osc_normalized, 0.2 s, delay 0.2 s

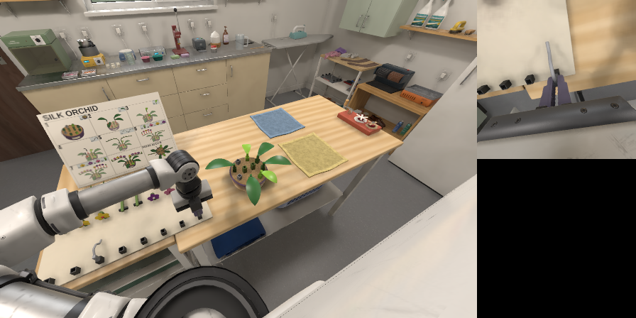R 563 -42 57, -2 0 -100, 0 -100 0, 7. Base. Camera 242 -36 607, 62 -31 -72, -45 -89 0

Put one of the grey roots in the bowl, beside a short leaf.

[0.090, -0.138, 0.154, 0.011, -0.009, 0.042, 1.00, 0.000, 0.000, 0.000]
